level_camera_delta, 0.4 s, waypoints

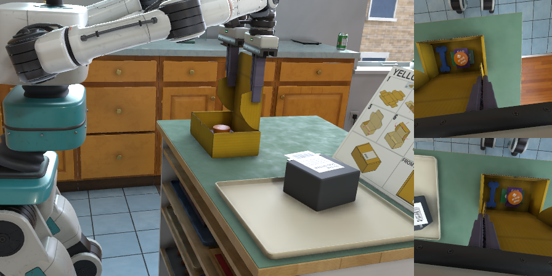R 145 269 1163, 0 100 0, -24 0 97, 3. L 88 267 1346, 1 100 0, -35 0 94, 3. Base. Camera 433, 2 32 95, 100 -6 0

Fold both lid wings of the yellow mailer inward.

R498500500500499500497 L499500498500500500498 B500500500
